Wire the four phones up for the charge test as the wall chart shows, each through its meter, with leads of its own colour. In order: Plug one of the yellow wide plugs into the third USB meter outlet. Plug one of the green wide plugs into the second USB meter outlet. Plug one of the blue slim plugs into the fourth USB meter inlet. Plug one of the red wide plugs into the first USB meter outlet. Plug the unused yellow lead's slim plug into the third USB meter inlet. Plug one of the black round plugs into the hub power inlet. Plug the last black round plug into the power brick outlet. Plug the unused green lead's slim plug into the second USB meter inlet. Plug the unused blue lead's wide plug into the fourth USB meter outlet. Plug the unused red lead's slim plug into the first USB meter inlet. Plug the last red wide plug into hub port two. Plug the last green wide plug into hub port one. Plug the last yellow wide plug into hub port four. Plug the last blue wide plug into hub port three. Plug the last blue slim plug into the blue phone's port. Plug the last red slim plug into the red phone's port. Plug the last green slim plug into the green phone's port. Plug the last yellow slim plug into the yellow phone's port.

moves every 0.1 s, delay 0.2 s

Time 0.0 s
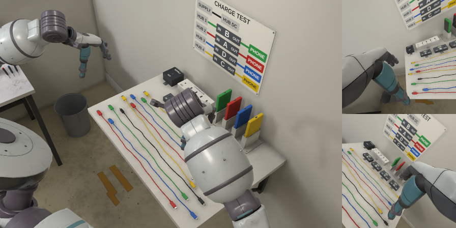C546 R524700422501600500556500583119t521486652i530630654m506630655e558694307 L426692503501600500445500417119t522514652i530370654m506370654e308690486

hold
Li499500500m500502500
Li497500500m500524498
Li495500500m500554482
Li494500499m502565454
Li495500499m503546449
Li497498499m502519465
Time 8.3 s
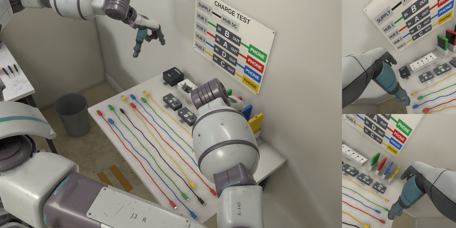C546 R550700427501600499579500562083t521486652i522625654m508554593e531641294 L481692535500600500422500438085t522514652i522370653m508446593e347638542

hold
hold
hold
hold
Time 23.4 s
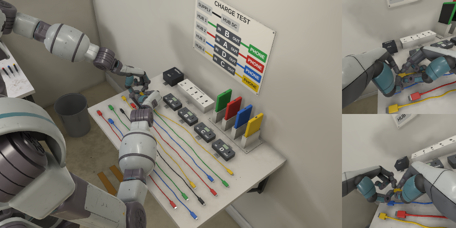C546 R469762530452549573583500555000t522543653i524573655m509554584e465740362 L465762538522594473422501438002t524459634i527429636m509444579e329660539

hold
hold
hold
hold
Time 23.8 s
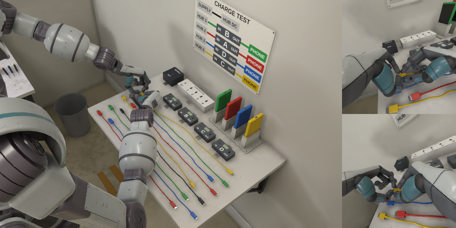C546 R469762530452549573583500555000t525543653i524573655m509554583e465740361 L465761539522594473422500438001t525458634i528428636m509444579e329660539

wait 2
Lt501495498i501505497
Lt501500500i500501500
Lt500501500i500499500
Lt500501500
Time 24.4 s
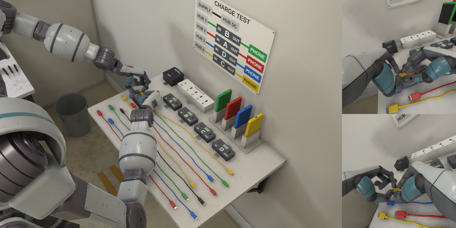C546 R469762530452549573583500555000t525543653i524573655m509554583e465740361 L465761539522594473422500438001t524458634i528428637m509444579e329660539

Lt500501500i500498500
Lt500502500i500498500
Lt500506501i499495500m500500501
Lt500510500i498491499m500501506
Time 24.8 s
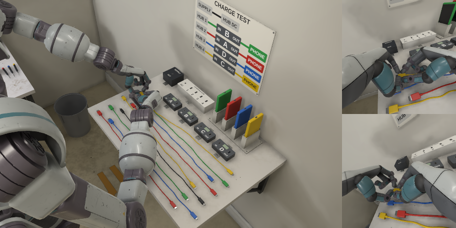C546 R468762530452549573583500555001t527543653i524573655m509554583e465740361 L465761539522594473422501438003t524459633i528427637m509444579e329660539

Lt500511501m499500507
Lt500508500i499496499m499500507
Lt501505500m499500507
Lm500501506
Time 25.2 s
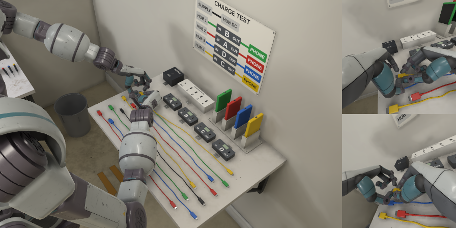C546 R468762530452549573583500555001t527542653i524573655m509554583e465740361 L465762539522594473422501438015t524467633i526419636m509445584e329660539

Lt501501499
Lt501499499m500500502
Lt501498499
Lt501498500
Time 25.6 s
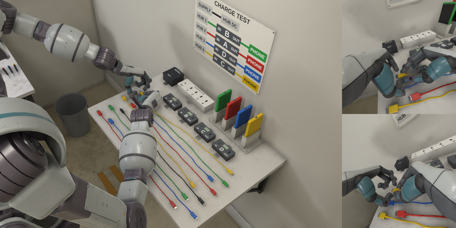C546 R468762530452549573583500555001t527542653i524573655m509554583e465740361 L465762539522594473422501438019t524471633i526418635m509446592e329660539

Lt501498500
Lt502498500
hold
Lt501498501
hold
Lt501499501
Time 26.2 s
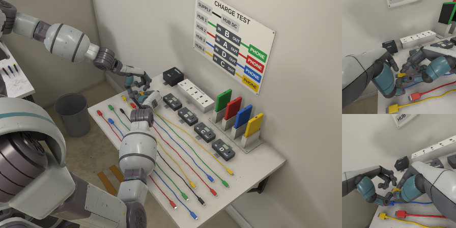C546 R469762530452549573583500555000t527543653i524573655m509554583e465740361 L465762539522594473422501438015t524467633i526418635m508446592e329660539

hold
L500499500t501500501
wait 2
L498495503498500499500
L493485509495500496500
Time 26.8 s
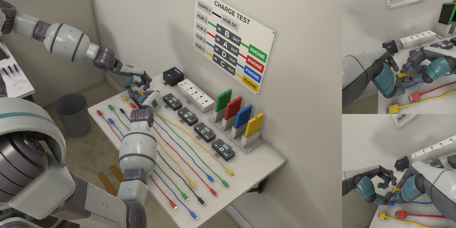C546 R468762530452549573583500555001t527543653i524573655m509554583e465740361 L465761539522594473422501438015t524467634i526418635m508446592e329660539

R500500500 L488480516493500494500
L484482519492500494500t499499500e486476501
L483486520492500494500t499498499
L488489517494500495500
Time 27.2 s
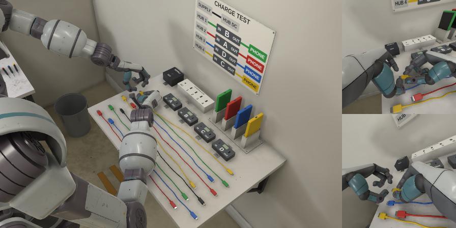C546 R468762530452549573583500555001t528542653i524573655m509554583e465740361 L462755542527590467422501438015t525467634i526418635m508446593e324653539

hold
hold
hold
hold
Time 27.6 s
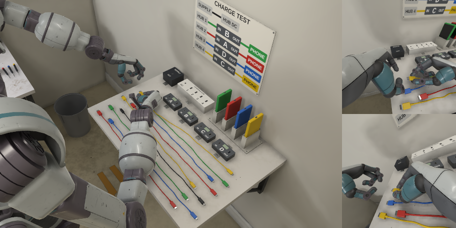C546 R468762530452549573583500555001t528542653i524573655m509554583e465740361 L458752548532586461422501438013t524466633i526418635m508446593e322649539

R509485490495499496500
R518470480489497492500e540484490
R526458474485496489500e554475490 L500499500
R526459471484496489500e555471493
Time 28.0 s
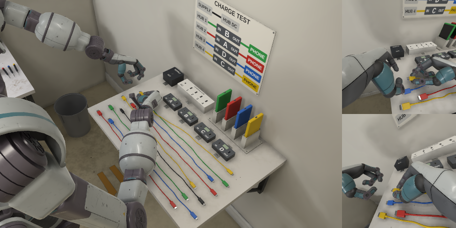C546 R469761529452551571583500555001t528542653i524573655m509554583e467740360 L458752547532586461422501438013t524466633i526418635m508446593e322649539

R526457471483496488500e553467496
R525457471483496488500e552464500
R526456472482495488500
R527459471482495488500
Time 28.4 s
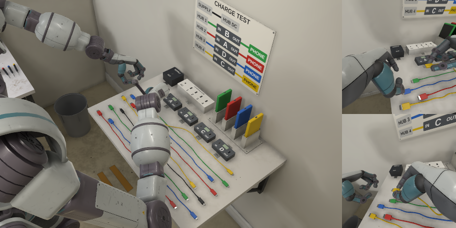C546 R480745517459572557581499559001t528542653i524573655m509554583e487729357 L458752547532586461422501438013t524466633i526418635m508446593e322649539

R530463472482495488500
R534472472482496488500 L500499498501500500500
R537482474483496489500e532463501 L498497488503500499500
R539490475484496490500e528466498 L497493479505501498500
